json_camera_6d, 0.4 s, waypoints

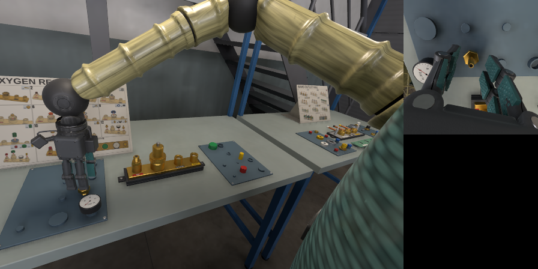R -340 121 519, -14 89 44, -15 -45 88, 45. Camera 1334, 14 -88 -45
{"arm": {"position": [-0.340, 0.121, 0.519], "rotation": [-0.979, -0.054, -0.199, -0.153, -0.453, 0.878], "gripper": 0.045}}

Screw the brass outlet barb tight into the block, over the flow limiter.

{"arm": {"position": [-0.344, 0.146, 0.531], "rotation": [-0.978, -0.057, -0.199, -0.152, -0.454, 0.878], "gripper": 0.045}}
